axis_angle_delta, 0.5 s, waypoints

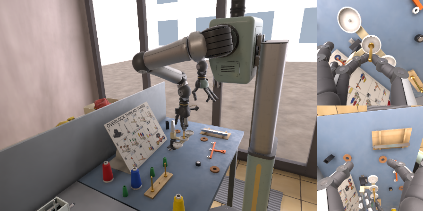R 323 -302 247, 0 0 -100, -100 0 0, 69, tips 0 -44 145, 23 103 129, 0 43 147, -23 100 132. L 323 0 154, 5 -3 -100, -71 70 -6, 2, tips 0 11 145, 23 -78 145, 0 -8 147, -23 -77 146. Base. Camera -169 1039 701, 51 -80 -33, -85 -52 -5

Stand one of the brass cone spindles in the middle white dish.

right position: 0.0 -0.1 0.0; gripper: 6.9; thumb: 0.0 0.0 0.0; index: 0.0 -0.1 0.0; ring: 0.0 0.3 -0.3
left position: 0.2 -0.3 0.0; rotation: 0.07 0.01 -1.00 44.9; gripper: 0.0; thumb: 0.0 -0.7 -0.3; index: 0.0 0.0 0.0; middle: 0.0 1.1 -0.5; ring: 0.0 -0.1 -0.1
base: 0.0 0.0 0.0
